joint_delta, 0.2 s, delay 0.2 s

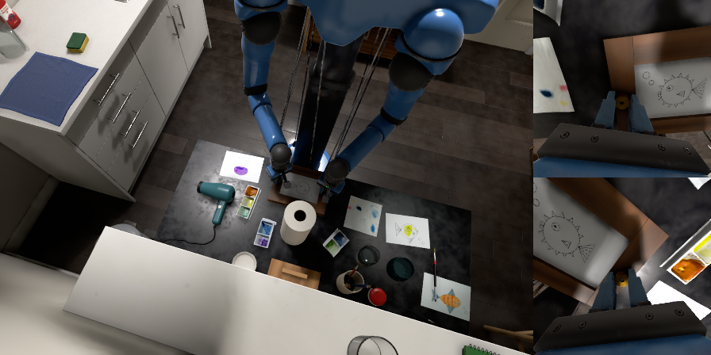R joints -40 -19 115 0 -96 168, 262 -63 44, 0 0 -100, 79 -62 0, 23. L joints -23 -29 122 0 -92 -168, 241 147 45, 0 0 -100, -19 -98 0, 26. Torso joints 713. Base. Camera 773 73 1244, -38 -14 -91, -38 93 2

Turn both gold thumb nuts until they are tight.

R500500500500501490515 L500500499500501512513 B500500500
